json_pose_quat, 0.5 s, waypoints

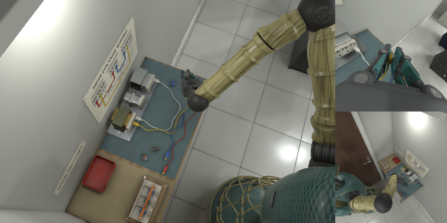R 693 -393 160, 40 -71 -59, -87 -49 0, 13. Camera 594 211 1229, 10 -36 -93, -94 -35 3
{"arm": {"position": [0.693, -0.393, 0.160], "rotation": [0.229, 0.769, -0.449, 0.393], "gripper": 0.013}}

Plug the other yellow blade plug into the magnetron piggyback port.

{"arm": {"position": [0.738, -0.364, 0.168], "rotation": [0.104, 0.862, -0.208, 0.450], "gripper": 0.006}}
